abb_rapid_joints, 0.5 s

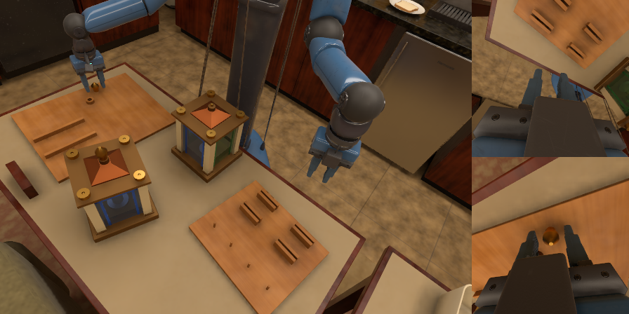R joints 41 2 73 0 -75 81, 339 -444 36, 0 0 -100, -85 53 0, 45. L joints 21 16 88 0 -104 -21, 502 379 220, 0 0 -100, 1 -100 0, 28. Torso joints 836. Base. Camera 992 280 765, -62 -14 -77, -37 92 13
T_ROB_R: MoveAbsJ [41.3,1.8,73.0,-0.2,-74.8,80.9], vmax, fine, tool0;
T_ROB_R: g_MoveTo 45.0;
T_ROB_L: MoveAbsJ [21.2,15.9,88.3,0.1,-104.1,-20.7], vmax, fine, tool0;
T_ROB_L: g_MoveTo 28.1;
Set_torso [835.9];
Set_base [0.0,0.0,0.0];

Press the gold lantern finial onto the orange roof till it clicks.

T_ROB_R: MoveAbsJ [41.3,2.2,71.9,-0.2,-74.0,81.0], vmax, fine, tool0;
T_ROB_R: g_MoveTo 5.0;
Set_base [0.0,0.1,0.0];
